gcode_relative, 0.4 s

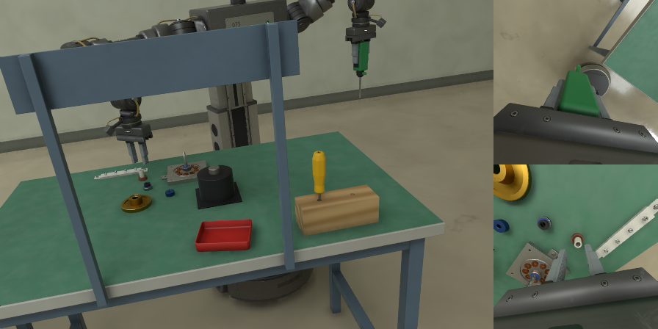R 303 -564 72, 0 1 -100, -82 -58 -1, 34. L 395 316 255, 0 0 -100, 0 -100 0, 42. Base. Camera 1594 -835 575, -81 42 -41, 49 86 -10

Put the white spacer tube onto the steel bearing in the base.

T1 G91 G1 X-1.2 Y-2.0 Z-0.7
T2 G91 G1 X0.0 Y0.0 Z0.0 A0.0 B0.0 C0.0 S30.1
